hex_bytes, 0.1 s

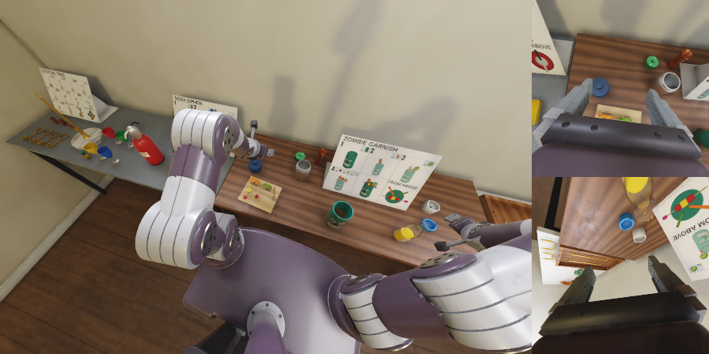R 668 603 167, 59 75 31, -47 1 88, 93. L -21 605 534, 26 75 61, 92 0 -39, 94. Base. Camera 856, 0 84 54, 100 0 0

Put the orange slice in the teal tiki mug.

8017F87FD8008008000227FD8047F980080080000078276685E
